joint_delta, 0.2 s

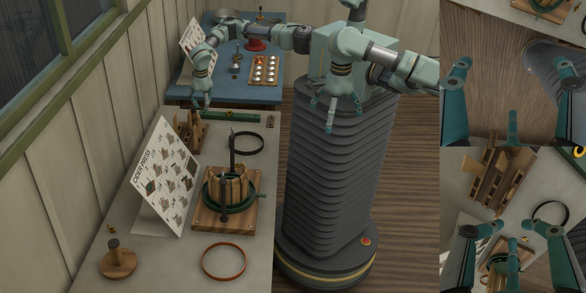R joints 78 75 -83 106 -127 105 42, 416 -446 943, 0 0 -100, -71 70 0, 36, tips 0 -26 147, 22 13 146, -22 13 147. L joints 127 47 -96 111 -103 126 -69, 398 230 1212, 0 0 -100, 0 -100 0, 142, tips 0 82 147, 71 -41 147, -71 -41 147. Torso joints 396. Base. Camera 1344 901 1926, -48 -64 -60, -79 62 -2

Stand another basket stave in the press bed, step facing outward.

R443529497446524414487501t500500500i500500500m500500500 L500500500499500500500500 B500500500
